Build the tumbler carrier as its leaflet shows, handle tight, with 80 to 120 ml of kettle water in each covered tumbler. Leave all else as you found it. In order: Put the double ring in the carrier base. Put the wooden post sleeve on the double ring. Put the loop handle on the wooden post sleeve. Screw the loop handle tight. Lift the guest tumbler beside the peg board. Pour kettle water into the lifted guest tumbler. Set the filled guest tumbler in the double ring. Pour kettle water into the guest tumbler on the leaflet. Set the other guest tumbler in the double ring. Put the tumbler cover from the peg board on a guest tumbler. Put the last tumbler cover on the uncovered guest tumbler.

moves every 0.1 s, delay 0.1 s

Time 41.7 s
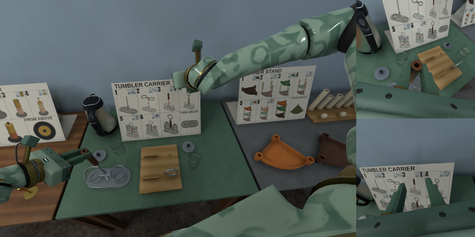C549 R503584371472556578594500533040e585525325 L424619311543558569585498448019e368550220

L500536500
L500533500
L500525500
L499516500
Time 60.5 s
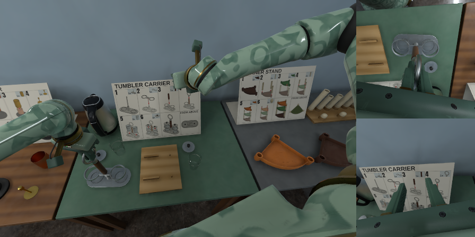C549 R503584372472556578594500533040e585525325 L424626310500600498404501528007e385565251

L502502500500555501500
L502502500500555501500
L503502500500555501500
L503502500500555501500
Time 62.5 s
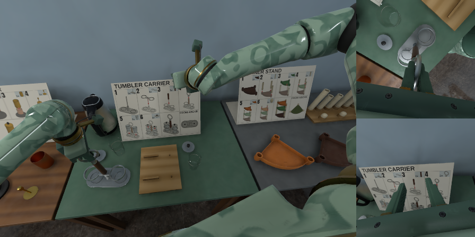C549 R503584371472556578594500534040e585525325 L424626310501600499550498413007e391580247

hold
L499502498500499500540
L499502498500499500540
L499502499500500500540
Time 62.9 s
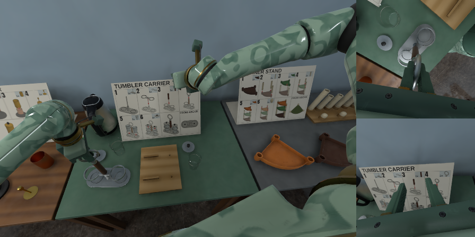C549 R503584371472556578594500533040e585525325 L424627310501600499548498412025e391580247

L500500500500500500539
hold
hold
L500499499500496500500
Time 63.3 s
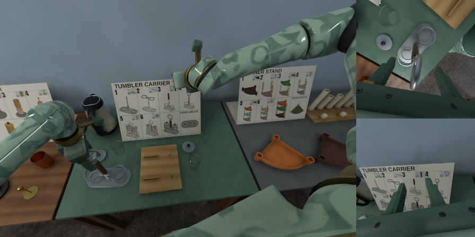C549 R503583371472556578594500533040e585525325 L424627310501600498548498412080e391580247

L500499499500477500500
L500498500500456500500
L501498500500447500500
L500499499500445500500
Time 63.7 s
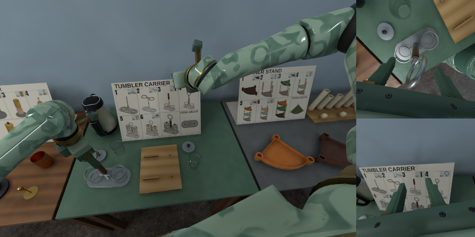C549 R503583371472556578594500533040e585525325 L424627310500600498581499441080e390579247

L500499499500445500500e497496500
L500500499500445499500
L501500500501445500500
L501499500500445500500
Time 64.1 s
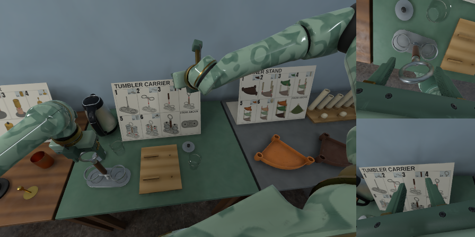C549 R503583371472556578594500534040e585525325 L424627309501600498598500520080e388576248

L501499499500445500500
L500499500500445500500
L500500500500445500500
L500500500500445500500
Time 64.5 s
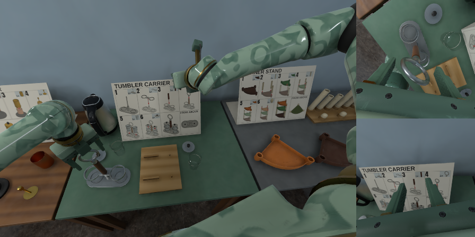C549 R503583371472556578594500533040e585525325 L424626310500600498551502586080e387573249

L500499500500445500500
L500499500500445500500e499496501
L501500499500445500500
L501500500500445500500
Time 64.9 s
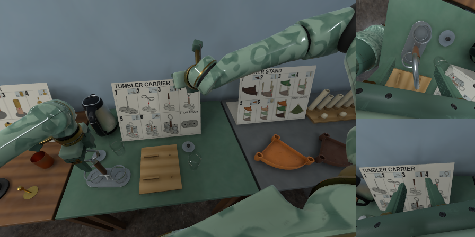C549 R503583371472556578594500533040e585525325 L424627310500600498470502595080e386570250

L500499500501445500500
L500499500501445499500
L500499500500445499500
L500500500500445499500
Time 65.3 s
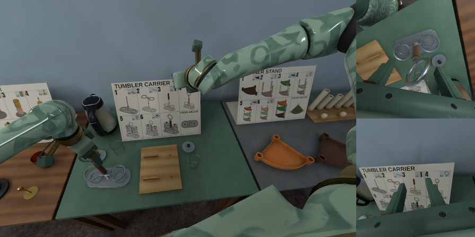C549 R503584371472556578594500533040e585525325 L424626310500600498409501542080e385567250

L501500499500445500500
L500499499500445500500
L500499499500445499500
L500499500500445499500
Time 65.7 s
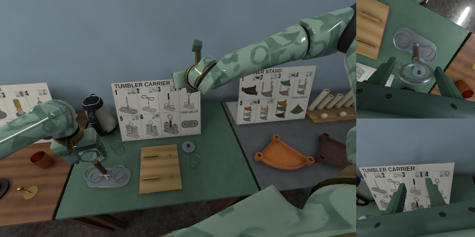C549 R503584371472556578594500533040e585525325 L424626310500600498408499461080e384564251

L500500500500445500500
L500500500500445500500
L500500499500445500500
L500499500500449500500e499497500
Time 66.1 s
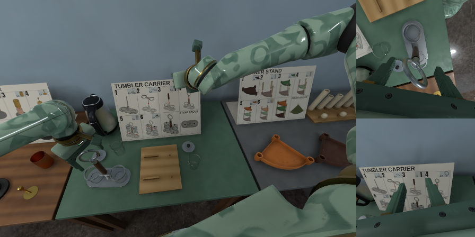C549 R503584371472556578594500533040e585525325 L424627310500600498467498406080e384560252

L500499499500469500500
L500499499500489500500
hold
L500500500
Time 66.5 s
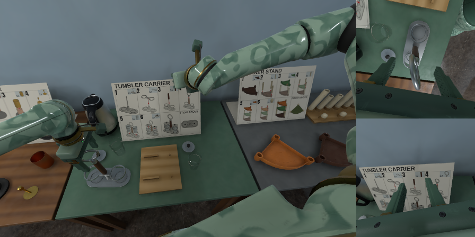C549 R503583371472556578594500534040e585525325 L424626310500600498505498400080e384559252

L500500500501500500460
L500500500501500500460
L500499499500500500460
L501499499500500500460
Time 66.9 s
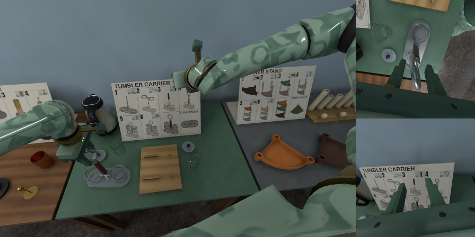C549 R503583371472556578594500533040e585525325 L424627310500600498505498400025e383560252

hold
hold
L501500499500504500500
L501501500500523500500
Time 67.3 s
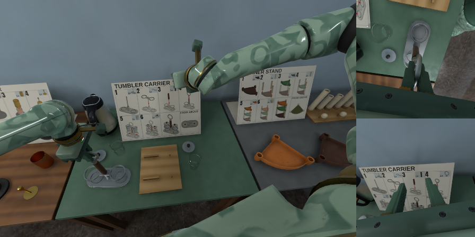C549 R503584371472556578594500533040e585525325 L424626310500600498505498400007e383559252

L500501500500544500500
L500502500500554500500
L500502500499555500500
L500502500499556500500
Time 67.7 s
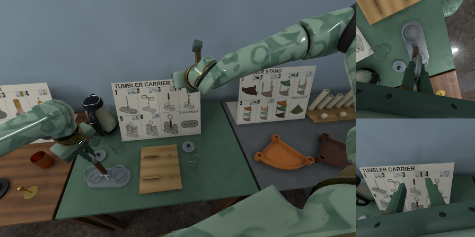C549 R503583372472556578594500533040e585525325 L424626310501600498444499417007e384561252

L501502500500556501500
L501502500500555501500
L501502501500556500500
L501502501500556500500e504511498
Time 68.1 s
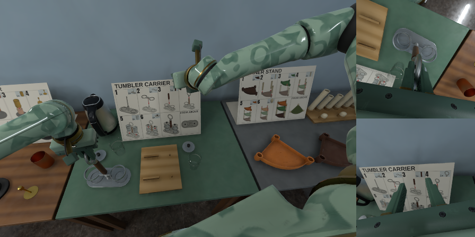C549 R503583372472556578594500533040e585525325 L424626310500600498401500486007e384564251

L501502500500556501500
L502502500500556501500
L502502500500556501500
L502502500500556501500
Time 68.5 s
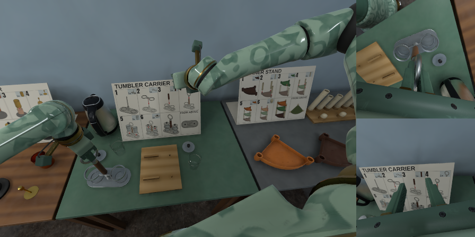C549 R503584372472556578594500533040e585525325 L424627310500600498423501564007e385567250

L502502500500556501500
L502502499499556501500e504510499
L502502499499556501500
L502502499500556500500
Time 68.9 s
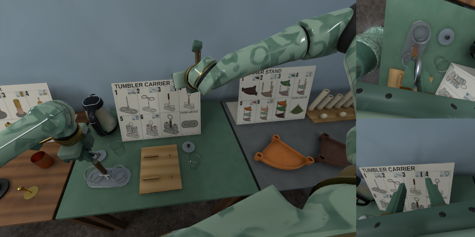C549 R503584372472556578594500534040e585525325 L424627310500600498495502600007e386570249

L502502499500556500500
L502502499500556501500
L502502499500556501500
L502502498500556500500e504511497
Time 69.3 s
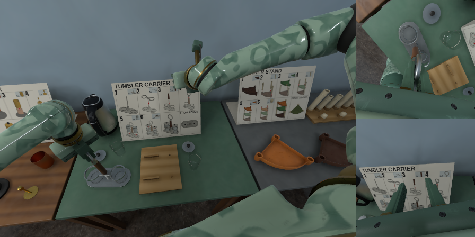C549 R503584372472556578594500534040e585525325 L424627310500600498571501570007e387573249

L502502498500556500500
L501502498500555500500
L501503499500556500500
L501503499500556500500
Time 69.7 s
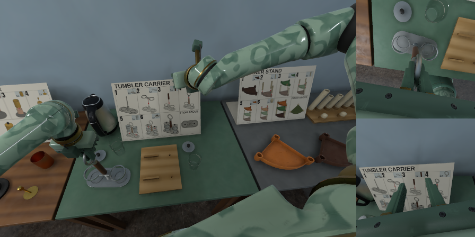C549 R503584371472556578594500534040e585525325 L424627310500600499600500506007e388576248

L500503498500556500500
L500503498500556500500e505510497
L500503498500552500500
L500503499500532500500
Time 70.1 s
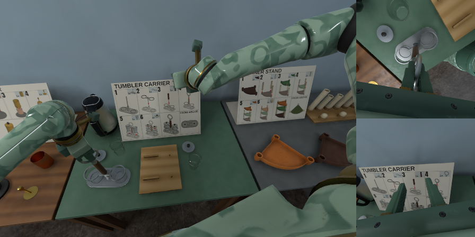C549 R503584371472556578594500533040e585525325 L424627310501600498564498423007e390579248

L500502499500512500500
hold
hold
L499502498500500500540
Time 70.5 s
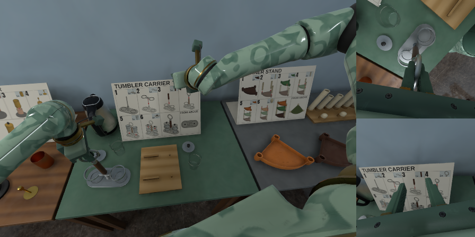C549 R503584371472556578594500533040e585525325 L424627310501600498548498412007e390580247

L499502498500500500540
L499502499500500500540
L500500500500500500540
L501500500500500500532
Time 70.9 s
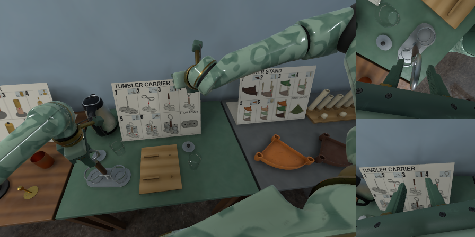C549 R503584371472556578594500534040e585525325 L424627310501600498547498412062e391580247

hold
L500499500500496500500
L500498499500477500500
L500498499500456500500
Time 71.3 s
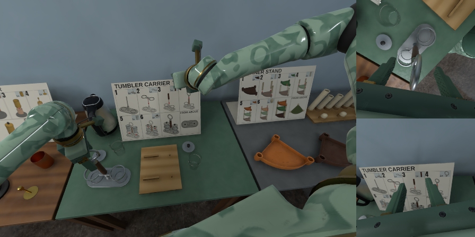C549 R503584371472556578594500533040e585525325 L424627310501600498553498415079e391580247

L500499499500447500500
L500499500500445500500
L500499500500445500500e498496501
L500499499500445500500
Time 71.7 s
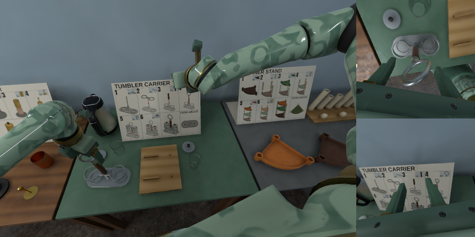C549 R503584371472556578594500533040e585525325 L424627310500600498598499479079e389577248

L501499499500445500500
L501499500500445500500
L501500500500444500500
L500500500500445500500
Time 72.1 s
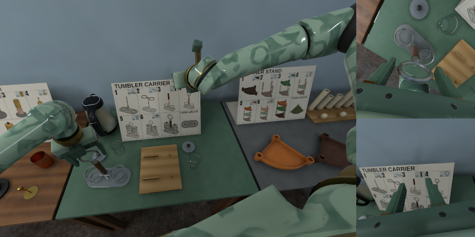C549 R503584371472556578594500533040e585525325 L424627310500600498581501558079e388574249

L500500499500445500500
L500499499500445500500
L500499499500445500500
L500499500500445500500
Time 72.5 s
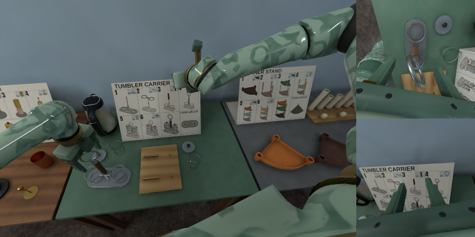C549 R503584371472556578594500533040e585525325 L424627310500600498512502599079e386571249

L501500500500445500500e500497501
L501500500500445500500
L501500500500445500500
L500499500500445500500
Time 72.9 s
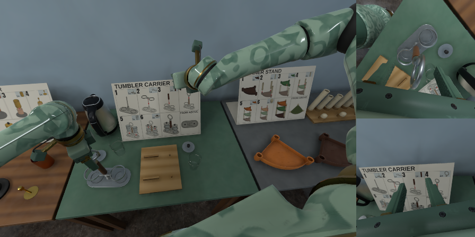C549 R503584372472556578594500533040e585525325 L424627310500600498434502575079e386569250

L500499500500445500500
L500499500501445500500
L500500500501445499500
L500500500500445499500
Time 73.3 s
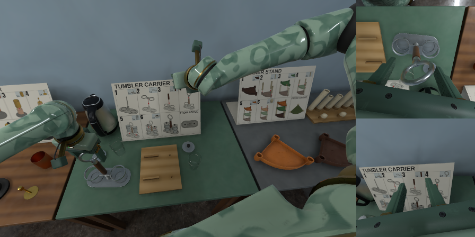C549 R503584372472556578594500533040e585525325 L424627310500600498400500502079e385565251

L500499499500445500500
L500499499500445500500
L500499499500445499500
L500499500500445499500
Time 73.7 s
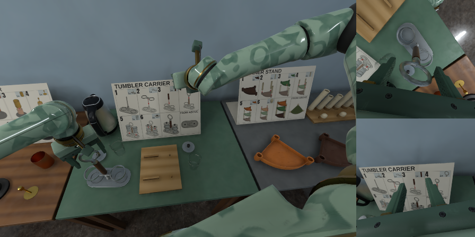C549 R503584372472556578594500533040e585525325 L424627310500600498424499435079e384562252

L500500500500445500500
L500500500500449500500
L500500499500468500500
hold
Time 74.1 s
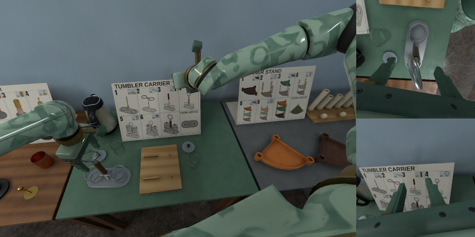C549 R503584372472556578594500533040e585525325 L424627310501600498495498400079e384559252

L500499500
hold
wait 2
L500500499500500500460
L500500499500500500460
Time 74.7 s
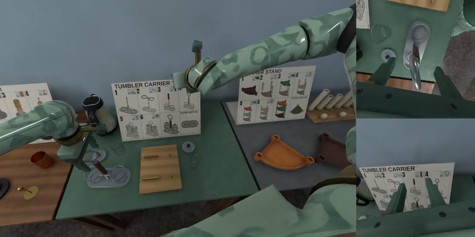C549 R503584372472556578594500533040e585525325 L424627310501600498505498400079e384559253

L500499499500500500460
L500499500500500500460
L500499500500500500466
hold
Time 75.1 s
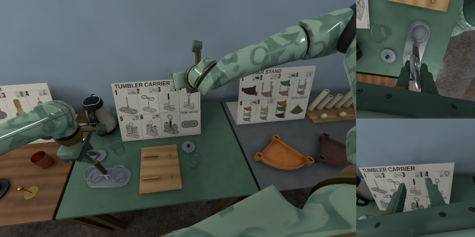C549 R503584372472556578594500533040e585525325 L424627310501600498505498400008e384559253

L500500500501512500500
L500500499500534500500
L500501499500550500500e501510498
L500501500500555500500
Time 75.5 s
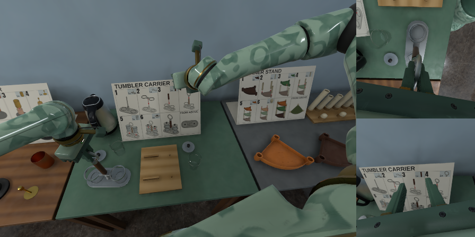C549 R503584372472556578594500533040e585525325 L424627310501600498482498402007e384559252

L500502500500555500500
L500502500500554500500
L500502500500555501500
L500502500500555501500
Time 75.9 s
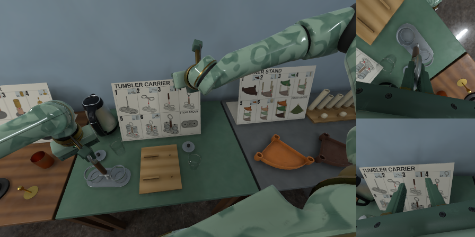C549 R503583372472556578594500534040e585525325 L424627310501600498415500447007e384563251

L501502500500555500500
L501502500500555500500e504510499
L502502500500555501500
L502502500500555501500
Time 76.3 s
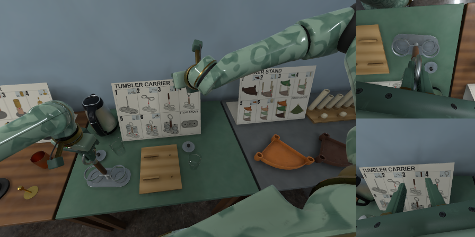C549 R503584372472556578594500534040e585525325 L424627310501600498404501527007e385566250

L502502500499555501500
L503502500499555501500
L503502499500555501500
L503502499500555500500e504511498
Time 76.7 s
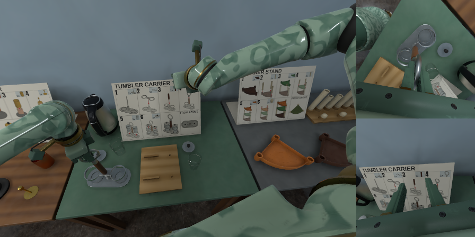C549 R503584372472556578594500533040e585525325 L423627310500600498455502589007e386568250

L503502499499555500500
L503502499500555500500
L503502498500556500500
L503502498500556501500
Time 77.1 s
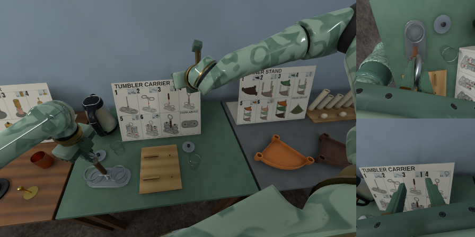C549 R503584371472556578594500534040e585525325 L423627310500600498535502594007e387572249

L502502498500555501500
L502502498500555500500e504510497
L502502498500555500500
L501502498500556500500
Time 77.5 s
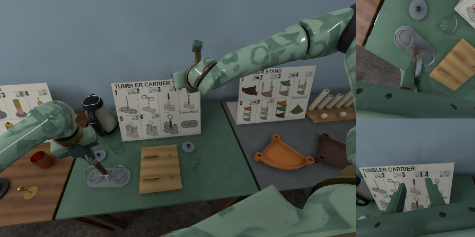C549 R503584371472556578594500533040e585525325 L423627310500600499593501537007e388574248

L501502498500556500500
L501502498499555500500
L500502499499555500500e505510498
L500502499500555500500
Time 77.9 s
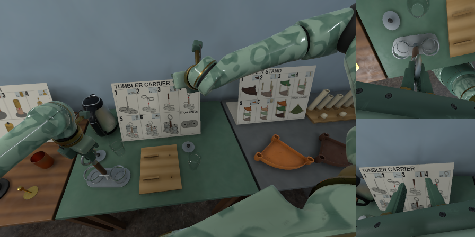C549 R503584372472556578594500533040e585525325 L424627310500600499594499465007e389577248

L499502498500543500500
L499502498500521500500
hold
hold
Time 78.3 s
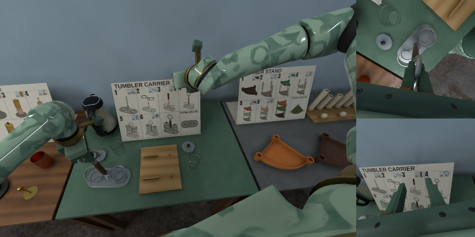C549 R503584371472556578594500534040e585525325 L424627310500600499549499413007e390579247

L499502499500499500540
L499502499500499500540
L499502499500500500540
L500500499500500500536
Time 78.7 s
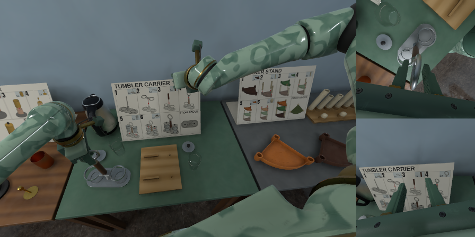C549 R503584371472556578594500534040e585525325 L424628310500600498549498413044e390579247

hold
hold
L500499500500496500500
L500498500500477499500
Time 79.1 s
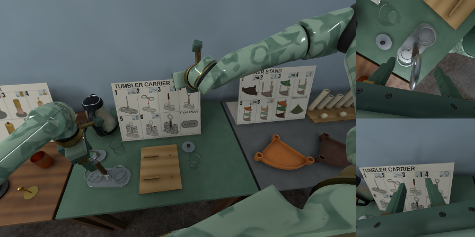C549 R503584371472556578594500533040e585525325 L424628310500600498549498413080e390580247

L500498499500456499500
L500498499500446500500
L501499500500445500500
L501499500500445500500
